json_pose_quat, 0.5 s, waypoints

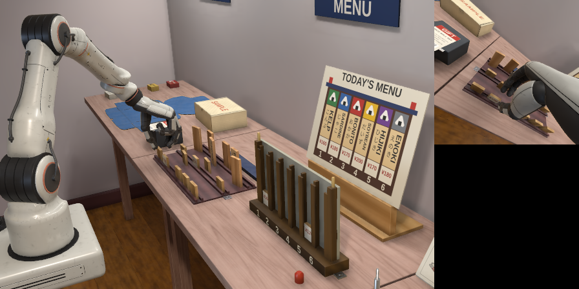R 515 466 98, 0 0 -100, 100 0 0, 28, tips 21 42 177, 34 91 178, 9 91 178, -14 57 94, -30 56 84. Base. Camera 64 -1206 732, 34 87 -36, 92 -39 -8
{"arm": {"position": [0.515, 0.466, 0.098], "rotation": [0.000, 0.708, 0.706, -0.002], "gripper": 0.028, "thumb": [0.021, 0.042, 0.177], "index": [0.034, 0.091, 0.178], "middle": [0.009, 0.091, 0.178], "ring": [-0.014, 0.057, 0.094], "little": [-0.030, 0.056, 0.084]}, "base": [0.000, 0.000, 0.000]}

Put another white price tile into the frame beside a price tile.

{"arm": {"position": [0.526, 0.476, 0.071], "rotation": [-0.003, 0.705, 0.709, 0.001], "gripper": 0.023, "thumb": [0.021, 0.044, 0.177], "index": [0.034, 0.089, 0.178], "middle": [0.009, 0.089, 0.178], "ring": [-0.015, 0.057, 0.094], "little": [-0.030, 0.056, 0.085]}}
